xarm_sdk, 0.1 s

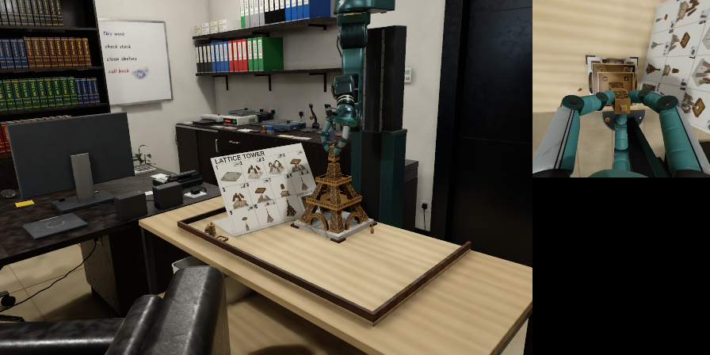R 402 160 301, 28 -13 -95, -46 -89 -2, 22, tips 0 -20 152, 17 10 151, -16 9 152. Base. Camera 1519 1058 594, -64 -72 -26, -74 67 -4
arm.set_servo_cartesian([402.4, 160.4, 300.7, -179.1, -17.6, -27.9])
arm.set_gripper_position(129)
arm.move_thumb(0.0, -19.7, 151.7)
arm.move_index(17.3, 10.0, 151.5)
arm.move_middle(-16.3, 9.4, 151.8)
base.move(0.0, 0.0, 0.0)

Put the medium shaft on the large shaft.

arm.set_servo_cartesian([402.4, 160.4, 295.9, -179.0, -17.7, -27.9])
arm.set_gripper_position(44)
arm.move_thumb(0.0, -4.7, 144.7)
arm.move_index(1.3, -5.0, 141.5)
arm.move_middle(0.7, -2.6, 141.8)
